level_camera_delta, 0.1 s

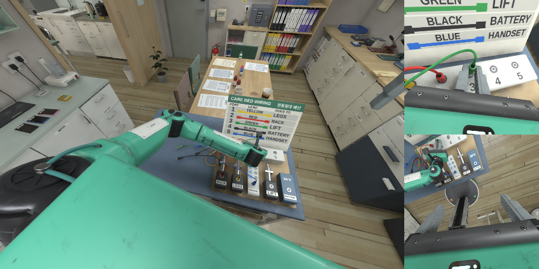R 379 158 174, 0 100 0, 91 0 -41, 110. L 301 645 415, 41 64 65, 84 1 -54, 13. Base. Head 24 52. Camera 746, 0 79 61, 100 0 0

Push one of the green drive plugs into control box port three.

R500500500 L499514498499500501487 B500500500 E499500
